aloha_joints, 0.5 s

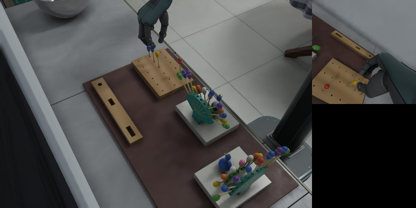R joints 116 74 -119 110 78 -51 42, 543 -286 1015, -2 12 -99, 100 3 -1, 17, tips 15 31 124, 23 63 125, 6 62 125, -10 40 66, -21 39 59. Torso joints 699. Base. Camera 905 301 1585, -32 -52 -79, -85 53 0
[2.026, 1.285, -2.072, 1.919, 1.354, -0.893, 0.732, 0.17, 0.015, 0.031, 0.124, 0.023, 0.063, 0.125, 0.006, 0.062, 0.125, -0.010, 0.040, 0.066, -0.021, 0.039, 0.059, 0.699, 0.000, 0.000, 0.000]

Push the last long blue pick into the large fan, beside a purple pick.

[2.043, 1.300, -2.137, 1.886, 1.327, -0.886, 0.705, 0.18, 0.015, 0.031, 0.124, 0.023, 0.063, 0.125, 0.006, 0.062, 0.125, -0.010, 0.040, 0.066, -0.021, 0.039, 0.059, 0.700, 0.000, 0.000, 0.000]
